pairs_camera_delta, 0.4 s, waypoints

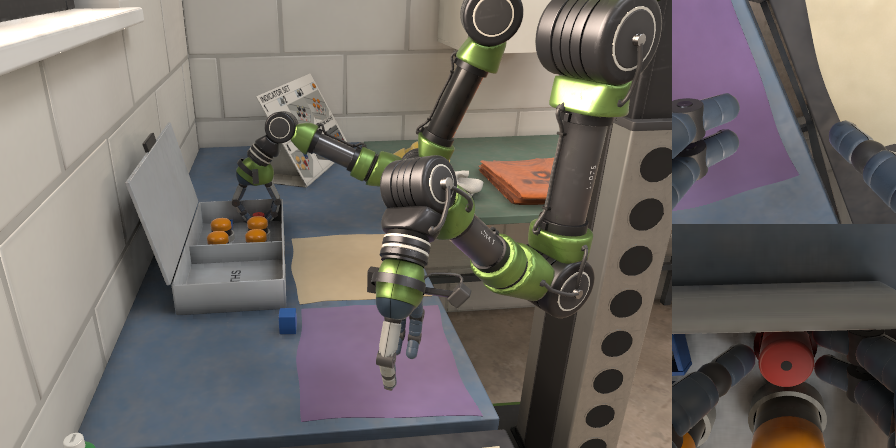R -195 -20 1421, 1 92 40, 99 -7 15, 33, tips 0 -26 145, 12 25 146, -12 25 146. L 81 183 753, 1 91 40, -36 38 -85, 52, tips 0 35 146, 12 -34 146, -12 -34 146. Base. Camera 594, -1 -91 -41

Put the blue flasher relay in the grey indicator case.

R: position x=+0 y=-46 z=-20 rotation rx=+0.0 ry=-0.5 rz=-0.2 grip=+1 thumb thumb_x=+0 thumb_y=+0 thumb_z=+0 index index_x=+0 index_y=+0 index_z=+0 middle middle_x=+0 middle_y=+0 middle_z=+0 | L: position x=+0 y=+0 z=-1 grip=+1 thumb thumb_x=+0 thumb_y=+0 thumb_z=+0 index index_x=+0 index_y=-1 index_z=+0 middle middle_x=+0 middle_y=+0 middle_z=+0 | base forward=+0 left=+0 turn_left=+0.0
